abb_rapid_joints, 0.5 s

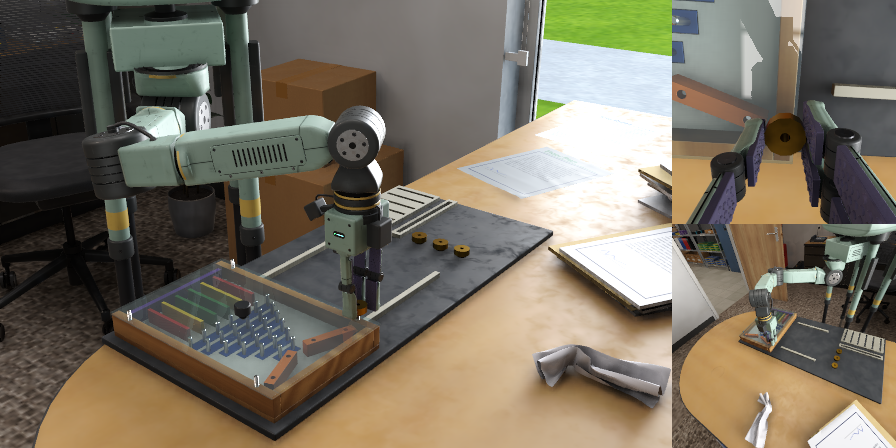R joints 19 96 -80 86 -84 100 -154, 743 228 82, 0 0 -100, -66 75 0, 25. Torso joints 531. Base. Camera 1732 -3 668, -89 18 -42, 21 98 -1
MoveAbsJ [19.2,96.4,-80.1,85.6,-84.4,100.3,-154.1], vmax, fine, tool0;
g_MoveTo 25.3;
Set_torso [530.7];
Set_base [0.0,0.0,0.0];

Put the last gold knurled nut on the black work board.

MoveAbsJ [19.1,97.0,-79.5,85.4,-84.0,100.9,-160.0], vmax, fine, tool0;
g_MoveTo 19.0;
Set_base [0.1,0.0,0.0];
